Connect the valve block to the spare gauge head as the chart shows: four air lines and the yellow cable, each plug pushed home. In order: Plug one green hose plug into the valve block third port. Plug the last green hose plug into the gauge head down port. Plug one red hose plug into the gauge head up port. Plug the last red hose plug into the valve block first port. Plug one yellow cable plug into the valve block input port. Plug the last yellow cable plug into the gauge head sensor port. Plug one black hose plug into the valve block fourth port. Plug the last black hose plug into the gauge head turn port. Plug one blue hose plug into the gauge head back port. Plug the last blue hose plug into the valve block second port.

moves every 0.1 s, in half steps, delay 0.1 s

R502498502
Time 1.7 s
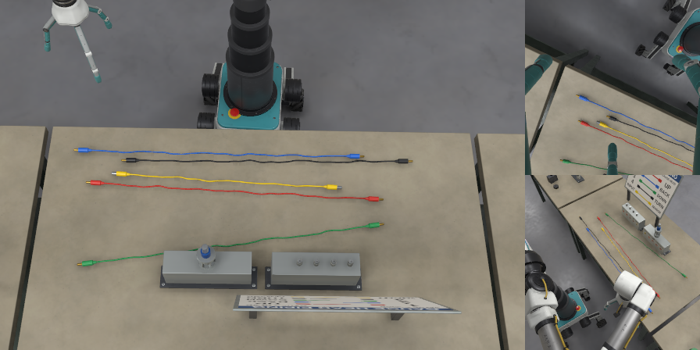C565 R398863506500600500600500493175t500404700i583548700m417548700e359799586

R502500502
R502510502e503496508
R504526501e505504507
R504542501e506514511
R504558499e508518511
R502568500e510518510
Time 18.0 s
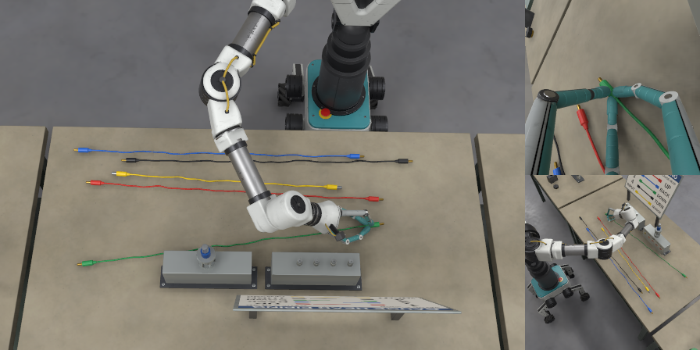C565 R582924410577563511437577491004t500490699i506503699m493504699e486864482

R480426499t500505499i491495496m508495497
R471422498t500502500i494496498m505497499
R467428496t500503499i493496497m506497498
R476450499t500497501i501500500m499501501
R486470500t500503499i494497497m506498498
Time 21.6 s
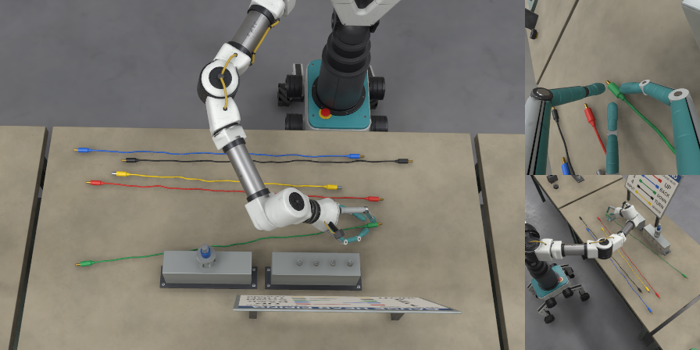C565 R581920410576563511437577491024t500481700i516509699m484509699e485862482

R505518505
hold
hold
hold
Ri501502501m499502501
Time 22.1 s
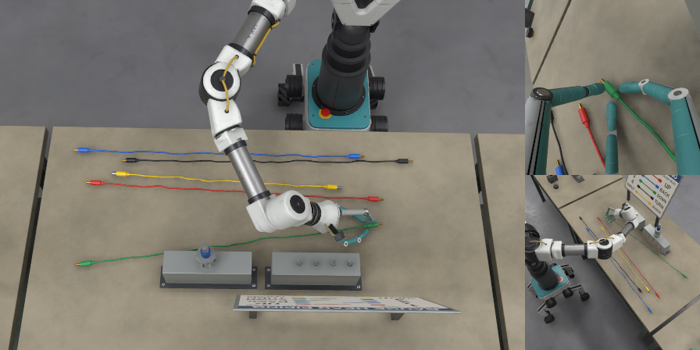C565 R582923410576564511437577491023t500481700i516508699m484508699e486863481

hold
Rt500503500i499501501m502501501
R504502501t500506500i496500501m504499501
R504504501i496499501m505499501
R504506501t500506500i495499500m505499500
Rt500505500i495499500m505499500
R503504504t500502499i497500499m504500499
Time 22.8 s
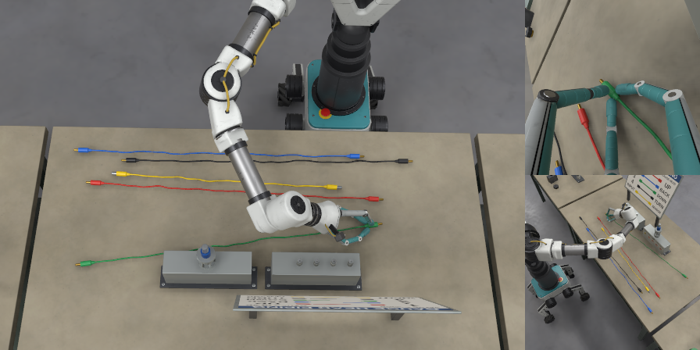C565 R582924410576564512437577491011t500489700i511505699m489505700e486864481

Rt500506497i491497497m510496496
hold
Rt500508497i491497497
Ri493496498m507496498
Rt500508497i492495497m508495497
Rt500509497i490495496m510494496
R502500502t500510497i489494496m511494496
R500488502t500511497i487493495m512493495
R498474502t500512496i486492494m514492494
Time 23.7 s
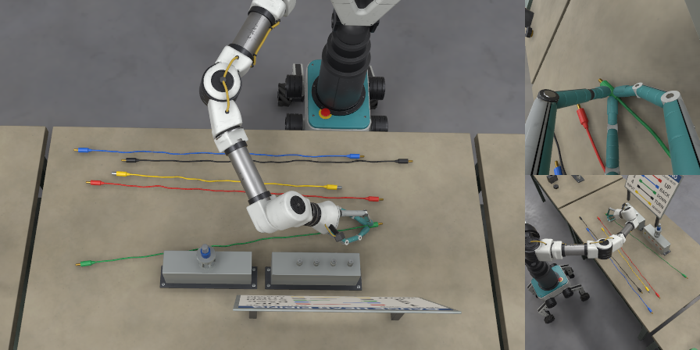C565 R582924410576564511437577491004t500490699i508504698m494504698e486864481

R488448502t500513495i485491493m515491493
R478426499t500513495i483490492m517490492
R469420498t500514495i482489492m518489492e486460504
R467428498t500514495i481489491m519488491
R475450497
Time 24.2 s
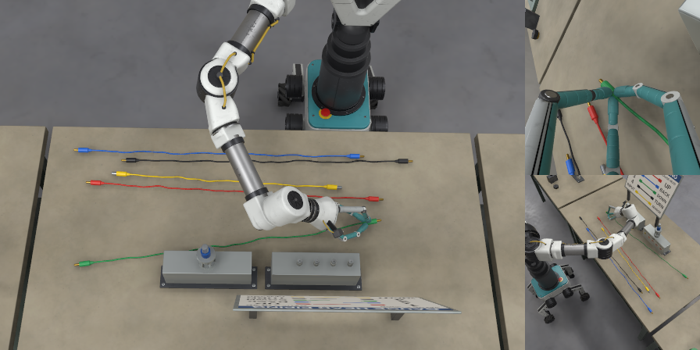C565 R579916410576564511437577491004t500492698i507505699m494505699e484860482

R486470500500498500500
hold
R500494502
hold
hold
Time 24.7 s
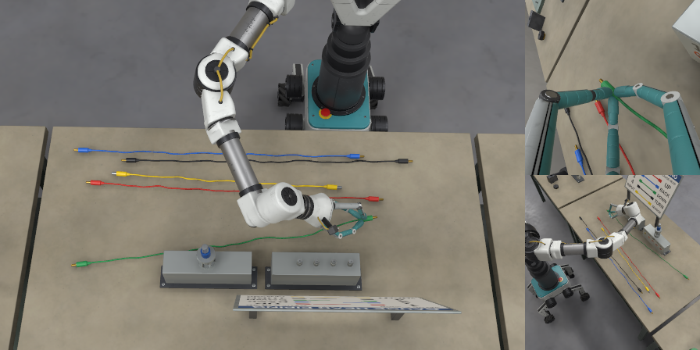C565 R576910409576564512437577491003t500493698i508505699m494505699e483856483

R484490502500516500500
R466484502500534500500
R452478506500554500500
R449478513500566500500
R454482516500572500500
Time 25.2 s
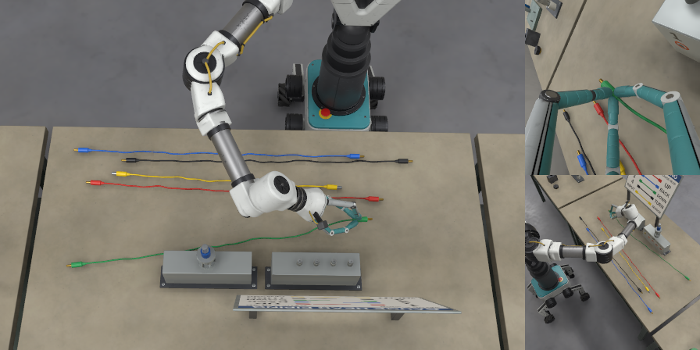C565 R571908408577564499436577502003t500493698i507505699m494505699e476855488

R456484520500576500500e411458590
R459486524500576500500
R461486525500576500500
R465488527500574500500
R469490526500572500500
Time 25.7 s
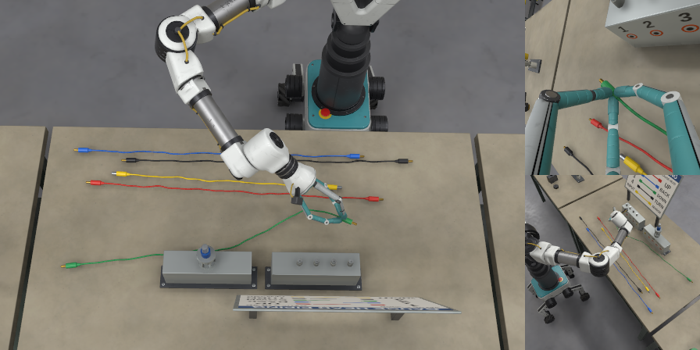C565 R562906409567565463444576532003t500493698i507505699m494505699e459846504

R475492525500564500500
R477494523500556500500
R479498521502550500500e533386504
R478500519502548500500e526424501
R476504513502556502500e511478494
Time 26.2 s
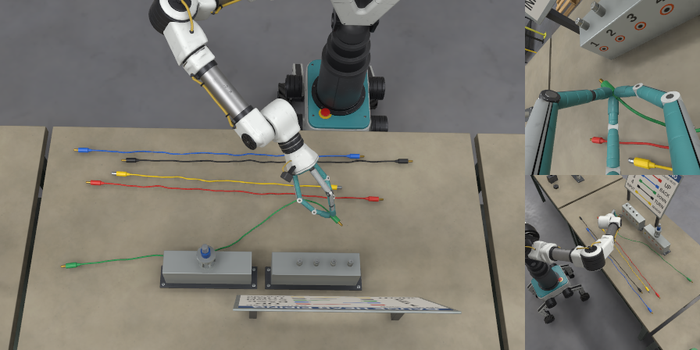C565 R556906412548564440460576551003t500493698i507505699m494505699e460824510

R471506506502564502500e508514483
R471510492500574502500e521528459
R475512479498578500500e542520438
R483518466496578501500e566516419
R488524455496572501500e581514411
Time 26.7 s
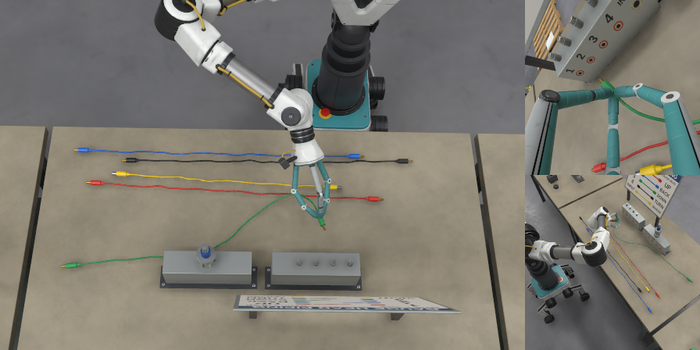C565 R548909411519566427484575564003t500493698i507505699m494505699e463823505

R493528450498552500500
R496528454
R498520468
hold
hold
